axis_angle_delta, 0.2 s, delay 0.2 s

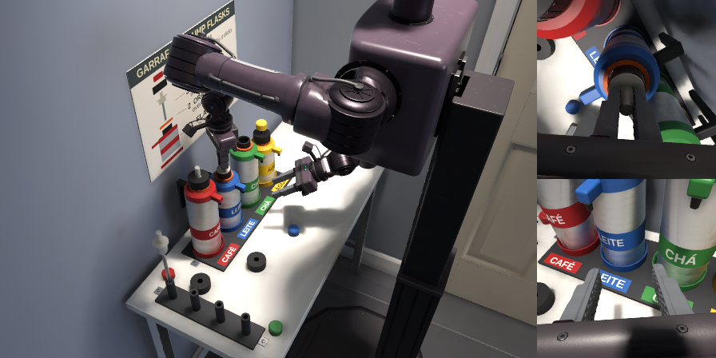R 351 -60 145, 78 40 -49, 46 -89 0, 50. L 481 17 245, 0 0 -100, 81 -59 0, 12. Base. Camera -117 863 1111, 35 -65 -67, -88 -47 0

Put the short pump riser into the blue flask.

right position: 0.0 0.0 0.0; rotation: -0.26 0.97 0.01 0.1
left position: -0.1 0.0 0.0; rotation: 0.98 0.13 0.15 0.1; gripper: 2.7
base: 0.0 0.0 0.0
